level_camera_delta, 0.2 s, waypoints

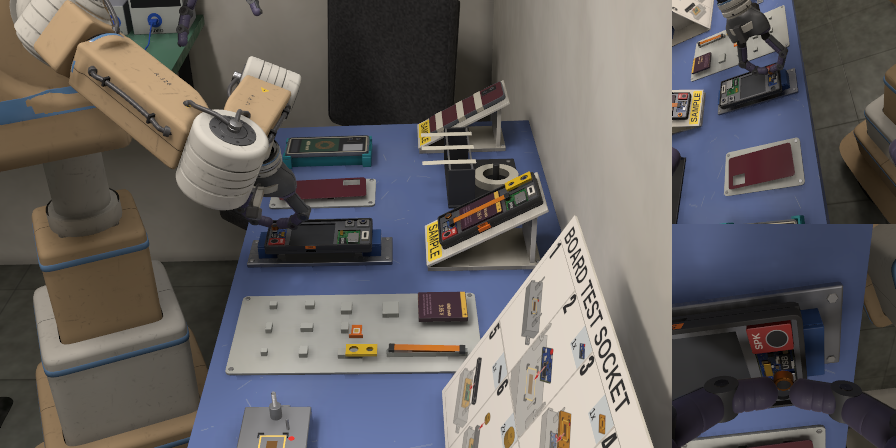R -144 745 1249, 2 94 34, -97 -6 22, 6, tips 0 -12 130, 0 11 131. L -235 499 1537, 17 67 -73, -93 35 11, 126, tips 0 75 146, 0 -74 147. Base. Camera 800, -3 51 86, 100 6 0

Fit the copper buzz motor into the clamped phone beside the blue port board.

R503509535505481498494t500505497i500492495 L499500499500500500500 B500500500
